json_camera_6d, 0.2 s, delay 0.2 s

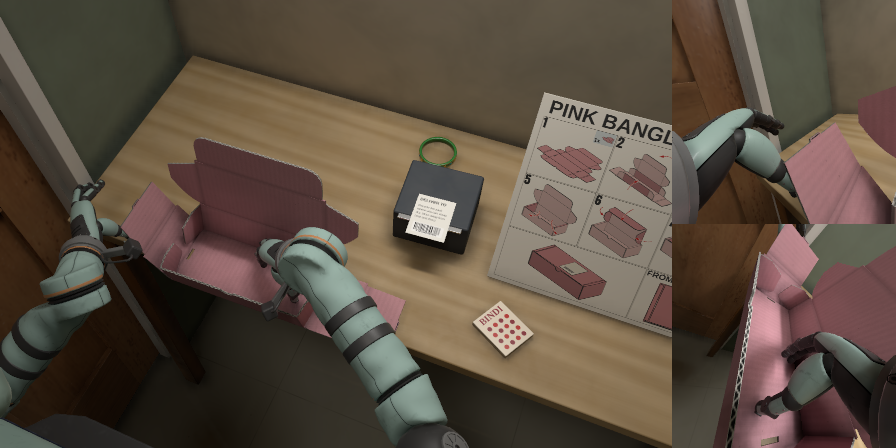R -89 86 1088, 4 54 84, -58 -67 46, 68, tips 13 -1 104, 18 80 105, 3 80 105. L -344 -22 1085, 31 -17 94, 64 77 -7, 81, tips 12 11 103, 18 -89 104, 3 -90 105. Base. Camera 1743, -5 -55 -83
{"right": {"position": [-0.089, 0.086, 1.088], "rotation": [-0.810, 0.513, -0.285, -0.585, -0.669, 0.459], "gripper": 0.068, "thumb": [0.013, -0.001, 0.104], "index": [0.018, 0.080, 0.105], "middle": [0.003, 0.080, 0.105]}, "left": {"position": [-0.344, -0.022, 1.085], "rotation": [0.706, -0.620, -0.343, 0.638, 0.767, -0.073], "gripper": 0.081, "thumb": [0.012, 0.011, 0.103], "index": [0.018, -0.089, 0.104], "middle": [0.003, -0.090, 0.105]}, "base": [0.000, 0.000, 0.000]}

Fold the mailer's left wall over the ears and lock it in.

{"right": {"position": [-0.087, 0.092, 1.096], "rotation": [-0.810, 0.508, -0.291, -0.584, -0.661, 0.472], "gripper": 0.067, "thumb": [0.013, 0.002, 0.104], "index": [0.017, 0.079, 0.105], "middle": [0.003, 0.083, 0.106]}, "left": {"position": [-0.293, -0.033, 1.066], "rotation": [0.679, -0.676, -0.284, 0.674, 0.728, -0.122], "gripper": 0.081, "thumb": [0.014, 0.010, 0.104], "index": [0.018, -0.089, 0.104], "middle": [0.003, -0.089, 0.105]}, "base": [0.000, 0.000, 0.000]}
